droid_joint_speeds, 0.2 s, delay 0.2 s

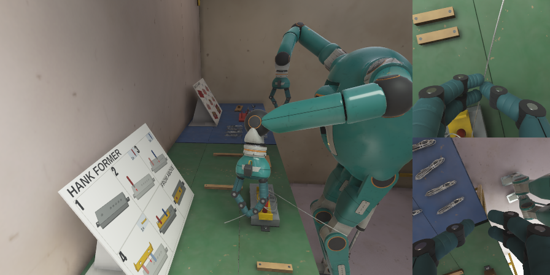R joints 134 81 -123 140 -76 61 92, 300 -222 190, 0 0 -100, -94 34 0, 16, tips 0 -17 145, 12 16 147, -12 16 147. L joints 57 85 -60 84 -108 75 3, 470 575 80, 9 33 -94, 96 -27 0, 0, tips 0 7 144, 12 -5 144, -12 -6 145. Torso joints 477. Base. Camera 488 1163 494, 14 -93 -33, -99 -14 -3

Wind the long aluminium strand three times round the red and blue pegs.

[0.00, 0.00, 0.00, -0.01, 0.00, 0.00, 0.00, 0.87, 0.000, 0.000, 0.000, 0.000, 0.000, 0.000, 0.000, 0.000, 0.000, -0.11, 0.10, 0.03, 0.11, 0.14, 0.15, 0.70, 1.00, 0.000, 0.000, 0.000, 0.000, 0.000, 0.000, 0.000, 0.000, 0.000, 0.000, 0.000, 0.000, 0.00]
